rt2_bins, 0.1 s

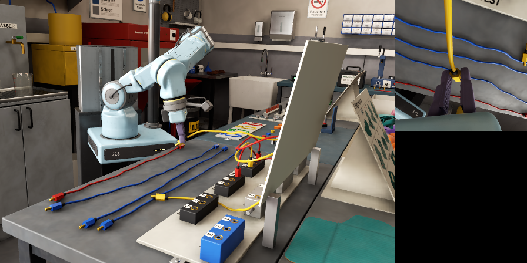R 593 52 122, 10 20 -97, 89 -46 0, 15. Camera 1506 -349 393, -87 43 -24, 43 90 4

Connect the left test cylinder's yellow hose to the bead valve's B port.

0 139 128 129 146 118 128 253
